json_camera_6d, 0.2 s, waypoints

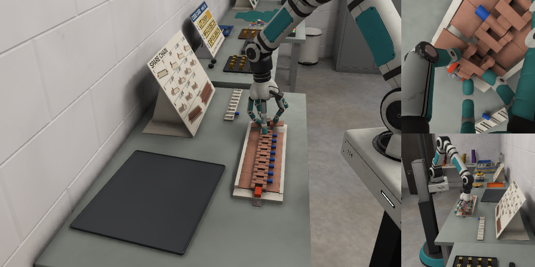R 236 -52 1397, 18 87 45, -85 -9 52, 40, tips 0 -28 147, 102 -33 138, 17 24 146, -16 21 146, -101 -33 138. Base. Camera 703, -2 -87 -50
{"arm": {"position": [0.236, -0.052, 1.397], "rotation": [-0.498, 0.478, -0.724, -0.848, -0.091, 0.522], "gripper": 0.040, "thumb": [0.000, -0.028, 0.147], "index": [0.102, -0.033, 0.138], "middle": [0.017, 0.024, 0.146], "ring": [-0.016, 0.021, 0.146], "little": [-0.101, -0.033, 0.138]}, "base": [0.000, 0.000, 0.000]}

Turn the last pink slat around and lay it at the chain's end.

{"arm": {"position": [0.238, -0.047, 1.398], "rotation": [-0.499, 0.466, -0.731, -0.852, -0.111, 0.511], "gripper": 0.025, "thumb": [0.000, -0.025, 0.146], "index": [0.102, -0.033, 0.138], "middle": [0.015, 0.020, 0.145], "ring": [-0.016, 0.021, 0.146], "little": [-0.102, -0.033, 0.138]}, "base": [0.000, 0.000, 0.000]}
